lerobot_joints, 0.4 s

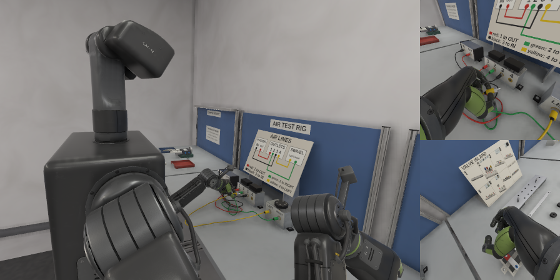R joints 24 39 -6 135 26 -102 108, 475 -268 222, 57 50 -66, 50 -84 -21, 12, tips 17 28 107, 17 66 108, 6 43 74, -10 40 66, -22 39 60. L joints 14 13 7 104 -6 -67 69, 572 352 70, 59 -23 -77, -46 -88 -9, 1, tips 18 -35 106, 19 -57 107, 7 -45 63, -10 -43 56, -22 -41 51. Torso joints 470. Base. Camera 10 -482 535, 43 88 -18, 90 -43 4
{"right_j1.pos": 23.9, "right_j2.pos": 38.8, "right_j3.pos": -6.4, "right_j4.pos": 135.2, "right_j5.pos": 25.9, "right_j6.pos": -102.3, "right_j7.pos": 107.8, "right_grip.pos": 12, "right_thumb_x.pos": 17.4, "right_thumb_y.pos": 28.2, "right_thumb_z.pos": 106.5, "right_index_x.pos": 17.3, "right_index_y.pos": 66.5, "right_index_z.pos": 107.8, "right_middle_x.pos": 6.2, "right_middle_y.pos": 43.4, "right_middle_z.pos": 73.9, "right_ring_x.pos": -9.7, "right_ring_y.pos": 39.9, "right_ring_z.pos": 66.1, "right_little_x.pos": -21.6, "right_little_y.pos": 38.7, "right_little_z.pos": 59.9, "left_j1.pos": 14.4, "left_j2.pos": 12.7, "left_j3.pos": 7.1, "left_j4.pos": 103.8, "left_j5.pos": -6.2, "left_j6.pos": -66.7, "left_j7.pos": 68.8, "left_grip.pos": 1, "left_thumb_x.pos": 17.7, "left_thumb_y.pos": -34.7, "left_thumb_z.pos": 105.6, "left_index_x.pos": 19.0, "left_index_y.pos": -56.9, "left_index_z.pos": 107.2, "left_middle_x.pos": 6.5, "left_middle_y.pos": -44.9, "left_middle_z.pos": 62.6, "left_ring_x.pos": -10.4, "left_ring_y.pos": -42.5, "left_ring_z.pos": 56.0, "left_little_x.pos": -21.9, "left_little_y.pos": -41.4, "left_little_z.pos": 50.7, "t1.pos": 470.5, "forward.pos": 0.0, "left.pos": 0.0, "turn_left.pos": 0.0}

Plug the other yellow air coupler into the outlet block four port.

{"right_j1.pos": 24.0, "right_j2.pos": 38.8, "right_j3.pos": -6.5, "right_j4.pos": 135.2, "right_j5.pos": 25.9, "right_j6.pos": -102.4, "right_j7.pos": 107.8, "right_grip.pos": 13, "right_thumb_x.pos": 16.7, "right_thumb_y.pos": 27.3, "right_thumb_z.pos": 106.1, "right_index_x.pos": 17.3, "right_index_y.pos": 66.8, "right_index_z.pos": 107.5, "right_middle_x.pos": 6.2, "right_middle_y.pos": 43.5, "right_middle_z.pos": 74.1, "right_ring_x.pos": -9.8, "right_ring_y.pos": 39.8, "right_ring_z.pos": 66.0, "right_little_x.pos": -21.4, "right_little_y.pos": 38.6, "right_little_z.pos": 59.9, "left_j1.pos": 29.2, "left_j2.pos": 12.3, "left_j3.pos": -11.5, "left_j4.pos": 82.9, "left_j5.pos": -29.7, "left_j6.pos": -83.9, "left_j7.pos": 97.3, "left_grip.pos": 0, "left_thumb_x.pos": 19.6, "left_thumb_y.pos": -44.6, "left_thumb_z.pos": 101.7, "left_index_x.pos": 20.5, "left_index_y.pos": -48.3, "left_index_z.pos": 102.2, "left_middle_x.pos": 6.6, "left_middle_y.pos": -44.9, "left_middle_z.pos": 62.5, "left_ring_x.pos": -10.6, "left_ring_y.pos": -42.8, "left_ring_z.pos": 55.9, "left_little_x.pos": -21.3, "left_little_y.pos": -41.0, "left_little_z.pos": 51.3, "t1.pos": 470.2, "forward.pos": 0.0, "left.pos": 0.0, "turn_left.pos": 0.0}
